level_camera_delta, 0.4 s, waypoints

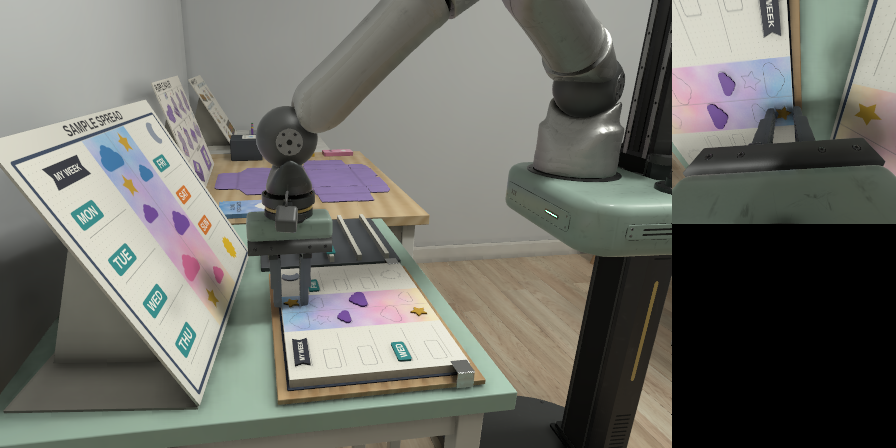R -61 322 613, 0 100 0, -99 0 -16, 26. Base. Camera 356, 0 33 94, 100 -1 0

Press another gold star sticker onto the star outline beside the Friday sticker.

R500497500500500500501
